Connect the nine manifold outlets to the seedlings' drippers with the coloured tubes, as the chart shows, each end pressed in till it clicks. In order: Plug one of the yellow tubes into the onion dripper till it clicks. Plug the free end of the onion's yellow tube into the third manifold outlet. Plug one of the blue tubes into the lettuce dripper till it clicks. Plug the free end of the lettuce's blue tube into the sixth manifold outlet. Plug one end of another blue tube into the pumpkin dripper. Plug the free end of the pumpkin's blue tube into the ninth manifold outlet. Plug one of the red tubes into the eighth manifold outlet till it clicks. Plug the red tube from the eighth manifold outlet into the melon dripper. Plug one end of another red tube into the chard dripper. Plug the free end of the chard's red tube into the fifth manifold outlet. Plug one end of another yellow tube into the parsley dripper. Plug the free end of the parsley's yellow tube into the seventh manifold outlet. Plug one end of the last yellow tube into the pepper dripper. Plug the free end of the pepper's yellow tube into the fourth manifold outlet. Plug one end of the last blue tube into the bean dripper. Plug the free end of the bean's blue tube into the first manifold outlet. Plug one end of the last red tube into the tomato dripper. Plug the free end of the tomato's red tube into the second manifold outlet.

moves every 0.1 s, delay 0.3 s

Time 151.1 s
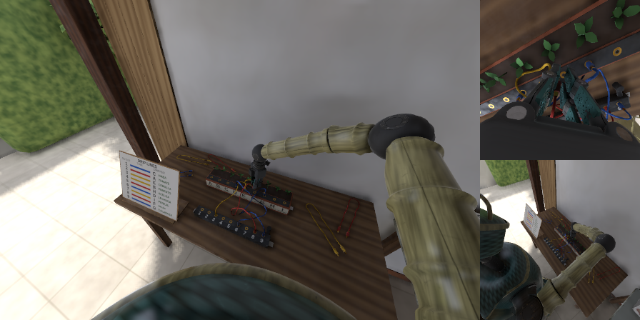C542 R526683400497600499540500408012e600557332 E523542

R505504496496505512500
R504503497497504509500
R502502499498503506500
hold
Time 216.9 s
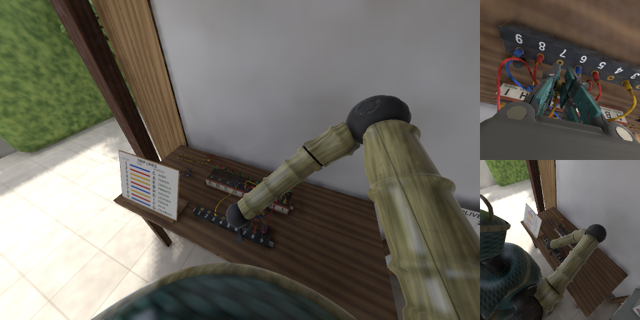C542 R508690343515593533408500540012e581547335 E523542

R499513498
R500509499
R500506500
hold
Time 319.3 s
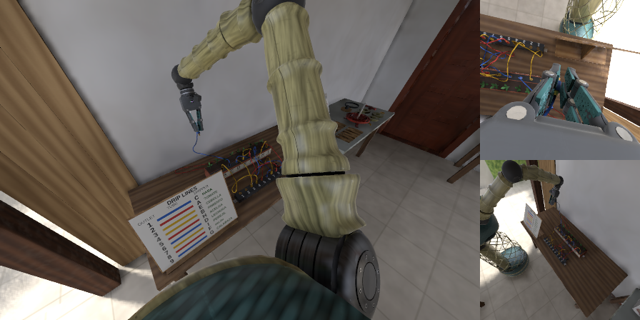C542 R453600420521591465415500448012e522497372 E455542

R550505482509496506500e564487476
R549508481507497505500e558491477
R548512479506498504500e553496478
R544521480505499503500e543500482
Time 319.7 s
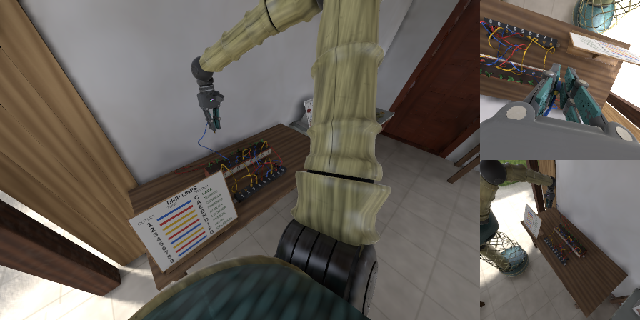C542 R475597415511598484419500441012e551486362 E455542

R538531481504500502500e524497485
R527541484503500502500e507497493
R517548486503500502500e499502503
R512551487504500502500e494506510
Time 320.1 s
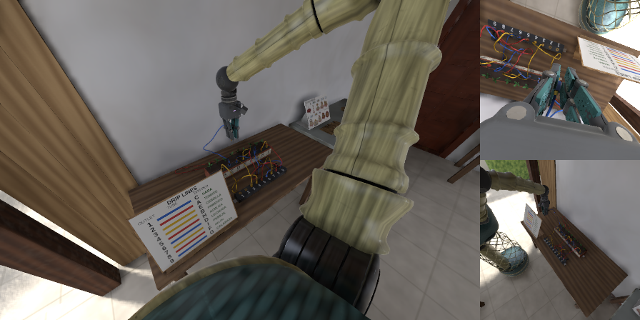C542 R495604407505600493421500438012e574484353 E455542

R511551488504500503500e490507513
R511552488505500504500e485506514
R510552488505500504500e477506515
R510552488506501504500e465504517
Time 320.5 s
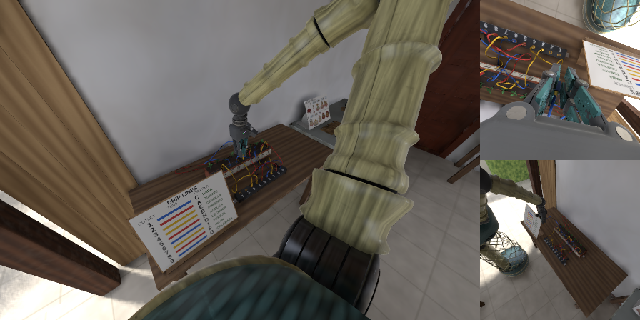C542 R503626400502600498421500438012e576485353 E455542

R509550488506501504500e451502517
R506536490504500503500e456502513
R504522495503500502500e469503509
R503515497e476503507
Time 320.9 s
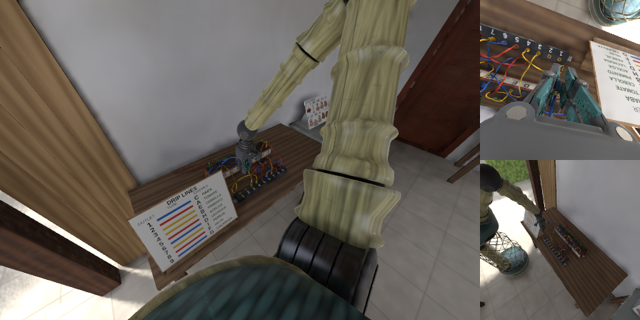C542 R508649395496600506421500439012e565488360 E455542

R503515497502500501500e468502506
R502516496e467503506
R502516495501500501500e491509510
R503516496502500502500e527520515
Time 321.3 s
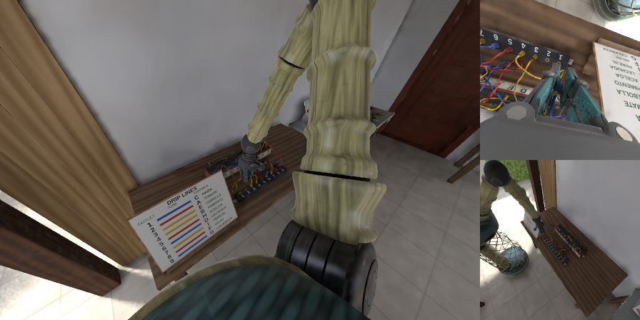C542 R510659393493599509421500439012e550489365 E455542

R503518499503500503500e552531519
R502521501503500503500e555537520
R501522500503500502500e546537518
R499522499503500502500e537535515
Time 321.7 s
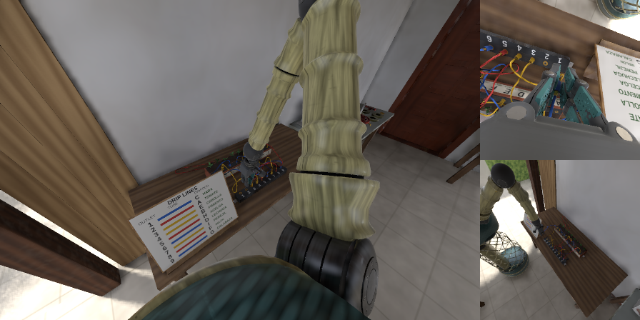C542 R511667392491599512421500439012e548493370 E455542

R496523503504500503500e537541515
R491527509505500504500e541552517
R488525516506500504500e542554514
R487518519505500504500e533544509
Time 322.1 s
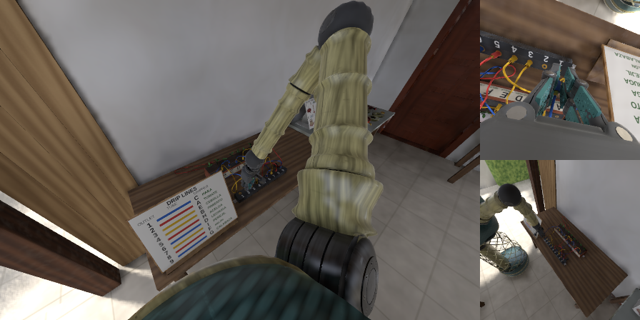C542 R511677391488598516421500439012e566508377 E455542

R488509517504500503500e518527505
R489502510503500502500e507513503
R492498504e503506501
Re502502500
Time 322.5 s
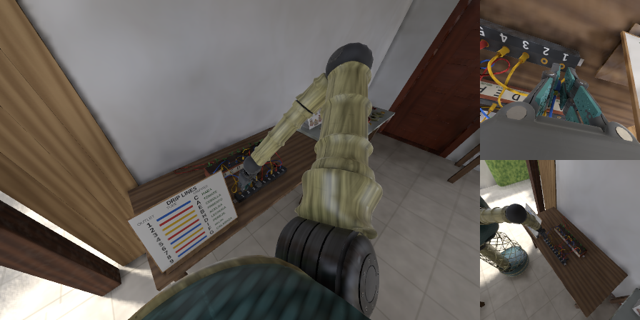C542 R505687398482596522421500439012e580529382 E455542

R498499499
R499500499
hold
hold
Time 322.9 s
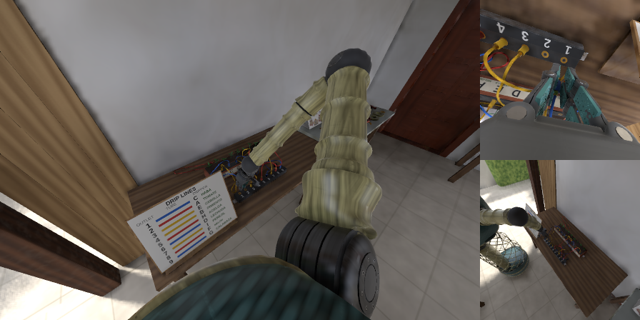C542 R503687400481595524421500438012e581532383 E455542

hold
R501501502
R500500501
hold
